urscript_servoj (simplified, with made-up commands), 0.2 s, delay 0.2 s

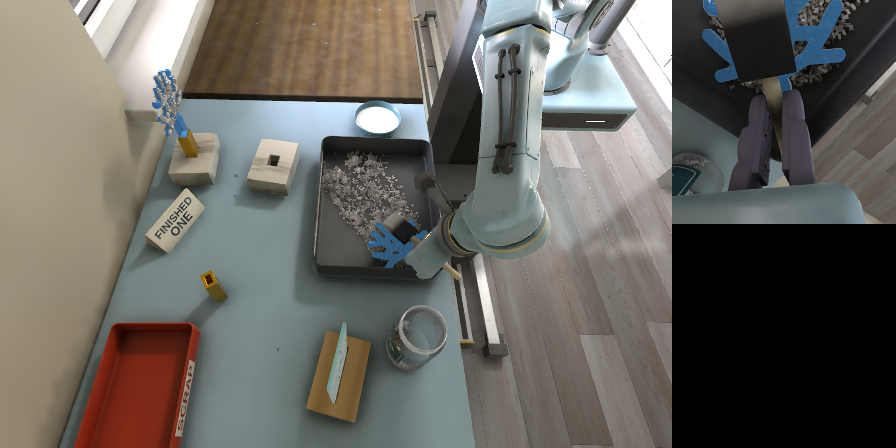R joints 46 61 39 71 -84 93 -70, 574 -344 61, -28 -28 -92, -71 70 0, 9. Torso joints 485. Base. Camera 865 -498 614, -51 0 -86, -2 100 1
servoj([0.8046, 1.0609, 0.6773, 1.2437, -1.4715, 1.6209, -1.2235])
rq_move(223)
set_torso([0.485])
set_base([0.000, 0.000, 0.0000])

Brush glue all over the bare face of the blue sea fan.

servoj([0.5740, 1.1091, 0.4080, 1.1235, -1.6255, 1.8679, -1.3403])
rq_move(255)
